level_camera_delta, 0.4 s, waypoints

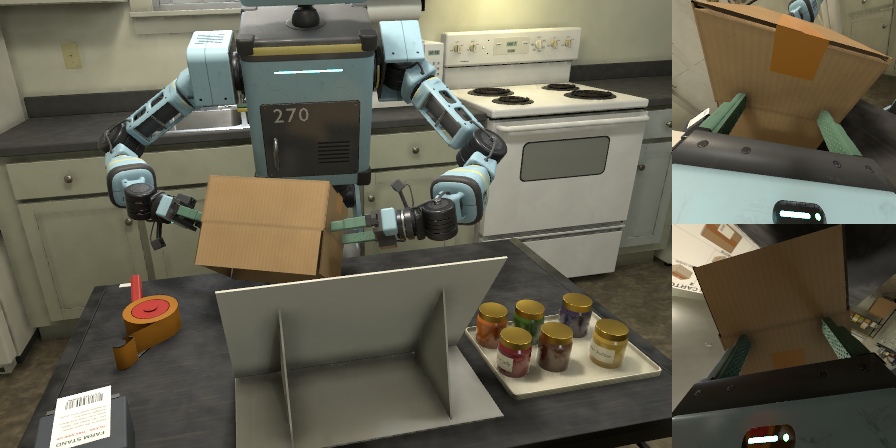R -288 449 1081, 91 17 -37, 20 62 76, 100. L -1 450 1017, -98 17 12, 20 61 76, 100. Base. Camera 1362, -1 39 92, 100 3 0

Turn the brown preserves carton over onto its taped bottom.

R507501506459499512499 L495498502459500512499 B500500500
